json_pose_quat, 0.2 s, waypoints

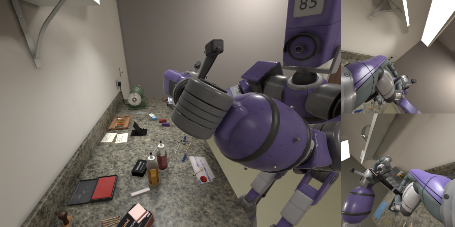R 553 -4 332, 1 97 -25, 100 0 3, 2, tips 18 34 106, 19 56 108, 7 46 62, -10 44 56. L 536 -21 420, -81 -59 -8, -59 81 -3, 9, tips 17 -30 107, 18 -64 108, 7 -43 73, -10 -41 65. Camera 746 354 503, -32 -85 -41, -93 37 -4
{"right": {"position": [0.553, -0.004, 0.332], "rotation": [0.423, -0.553, -0.567, -0.440], "gripper": 0.002, "thumb": [0.018, 0.034, 0.106], "index": [0.019, 0.056, 0.108], "middle": [0.007, 0.046, 0.062], "ring": [-0.010, 0.044, 0.056]}, "left": {"position": [0.536, -0.021, 0.420], "rotation": [0.641, 0.217, -0.702, 0.219], "gripper": 0.009, "thumb": [0.017, -0.030, 0.107], "index": [0.018, -0.064, 0.108], "middle": [0.007, -0.043, 0.073], "ring": [-0.010, -0.041, 0.065]}}

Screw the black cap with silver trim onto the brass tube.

{"right": {"gripper": 0.000, "thumb": [0.019, 0.043, 0.102], "index": [0.020, 0.048, 0.103]}, "left": {"position": [0.537, -0.020, 0.421], "rotation": [0.646, 0.214, -0.698, 0.223], "thumb": [0.017, -0.029, 0.106], "index": [0.017, -0.065, 0.107], "middle": [0.007, -0.044, 0.073]}}
